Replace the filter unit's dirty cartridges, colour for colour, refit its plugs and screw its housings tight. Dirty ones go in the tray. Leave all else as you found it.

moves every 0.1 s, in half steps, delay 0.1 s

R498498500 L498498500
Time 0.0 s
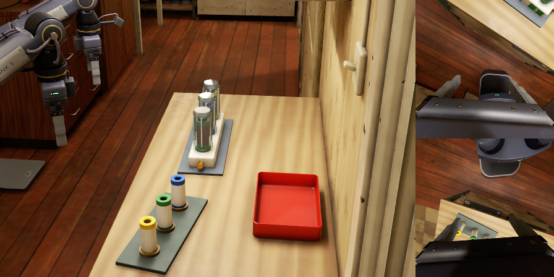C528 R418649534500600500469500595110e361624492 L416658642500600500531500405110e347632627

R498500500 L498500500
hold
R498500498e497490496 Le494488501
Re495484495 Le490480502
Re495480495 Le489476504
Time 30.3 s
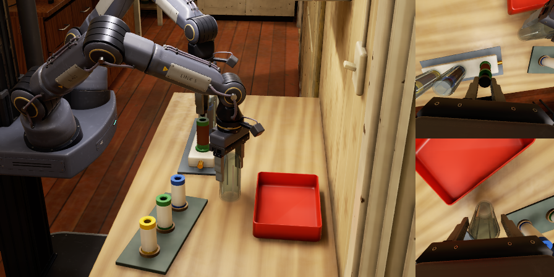C528 R514697569500600500440500420073e444604557 L496673616500600500463500407026e449588673

R498498502
hold
hold
R498486502 L497486507
R498470502 L495472517
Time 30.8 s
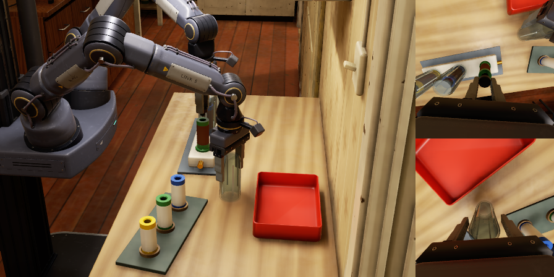C528 R514697569500600500440500420073e444604557 L496673615500600500463500407026e449588673

R498450502 L490462545
R498438502 L485462574
R497440505 L482470597
R494454513498500498482 L480482608
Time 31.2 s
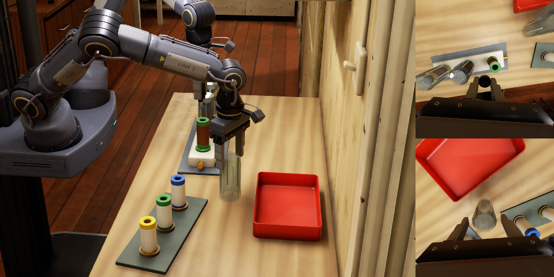C528 R514686569500600500440500420073e442600558 L494665626500600500463500407026e445582681

R486462533495500495500 L477490614
R476466557495500493500 L477496614
R468470579494500491500 L475500617
R464478592492500491500 L478502610
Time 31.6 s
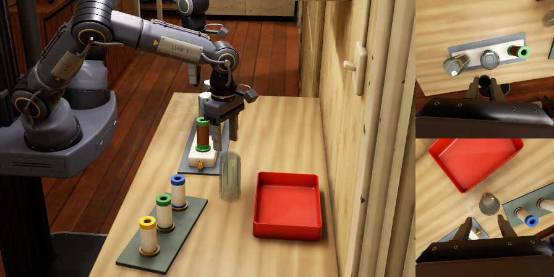C528 R511679578504600497440500420056e437594561 L489664650500600500463500407026e437576698

R462484599492500491500 L482500597
R460486599492500491500 L484500578
R461488597494500491500 L489500549
R462490593495500493500 L494500523
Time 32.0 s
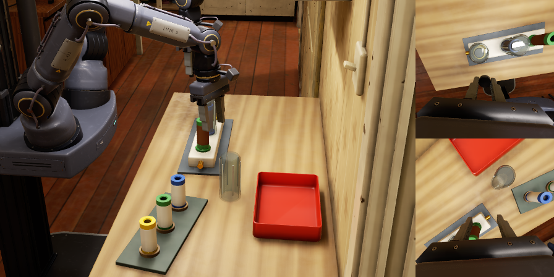C528 R503675598511599491440500420055e433586569 L486664669500600500463500407026e429573710

R468494579495500495500 L498500509
R475494562497500494500
R483496538499500496500
R490498520500500498500
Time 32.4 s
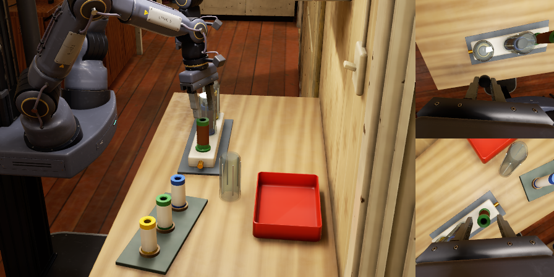C528 R497674614515598488440500420055e432583577 L486665671500600500463500407026e427573712

hold
R498498500
hold
hold
hold
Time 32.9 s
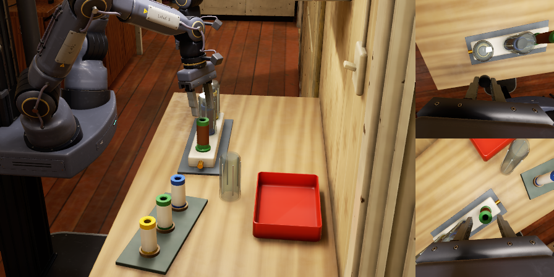C528 R497674615516598488440500420055e432582578 L486665671500600500463500407026e427573712

L498498500
R498500498
L498498498
R498500498
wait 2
R498508500
R498518500
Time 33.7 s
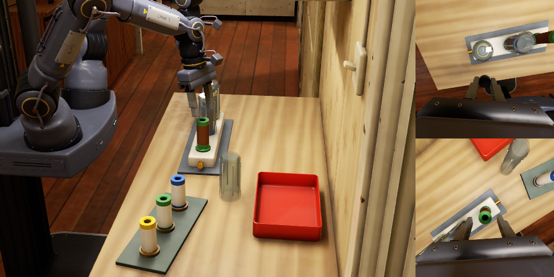C528 R496674615516598488440500420055e432582578 L486665671500600500463500407026e427573712

R498534498
R498546498
R498544500
R498536500
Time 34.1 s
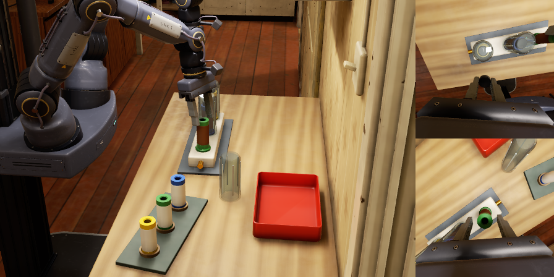C528 R497682615516598488440500420055e435584578 L486665671500600500463500407026e427573712

R498522500
R498512500500500500460
R498504500500500500460
R498500500500500500460
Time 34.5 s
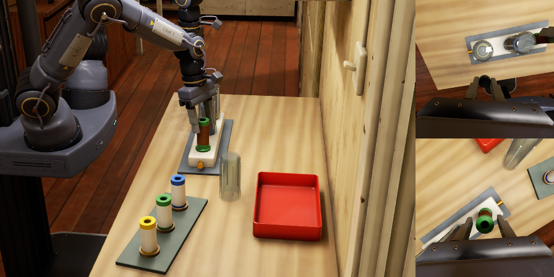C528 R496687615515598488440500420055e438586579 L486665671500600500463500407026e427573712

hold
R498498500500500500460
R500498500500500498465
R500498500500502498500
